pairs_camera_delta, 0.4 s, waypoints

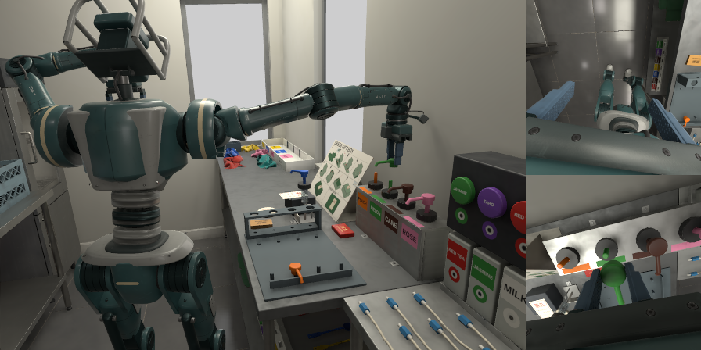R 436 -51 1134, 4 96 28, 18 27 -95, 34. L -489 -225 1243, 5 96 28, 100 -2 -9, 110. Base. Camera 595, -5 -96 -28

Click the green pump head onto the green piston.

R: position x=+0 y=+20 z=+18 rotation rx=-0.1 ry=-0.1 rz=+0.0 grip=-10 | L: position x=+0 y=+0 z=+0 | base forward=+0 left=+0 turn_left=+0.0
